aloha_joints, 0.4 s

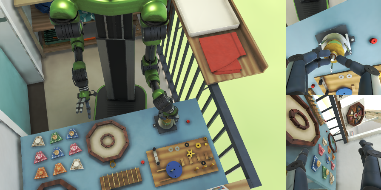R joints -10 -45 138 7 -49 12, 391 -169 153, 99 7 -15, 16 -26 95, 126, tips 0 -75 146, 12 74 147, -12 74 147. L joints 11 -7 126 -35 -103 -124, 385 336 94, -4 -6 -100, 15 99 -7, 12, tips 0 15 129, 12 -15 130, -12 -13 130. Torso joints 683. Base. Camera 1023 140 1674, -45 2 -89, -1 100 3
[0.192, -0.126, 2.198, -0.618, -1.805, -2.158, 0.10, 0.000, 0.015, 0.129, 0.012, -0.015, 0.130, -0.012, -0.013, 0.130, -0.179, -0.790, 2.403, 0.127, -0.860, 0.207, 1.00, 0.000, -0.075, 0.146, 0.012, 0.074, 0.147, -0.012, 0.074, 0.147, 0.683, 0.000, 0.000, 0.000]

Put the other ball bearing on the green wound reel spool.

[0.190, -0.138, 2.181, -0.615, -1.782, -2.140, 0.08, 0.000, 0.014, 0.128, 0.012, -0.014, 0.130, -0.012, -0.012, 0.130, -0.178, -0.791, 2.403, 0.128, -0.860, 0.206, 1.00, 0.000, -0.075, 0.146, 0.012, 0.074, 0.147, -0.012, 0.074, 0.147, 0.683, 0.000, 0.000, 0.000]
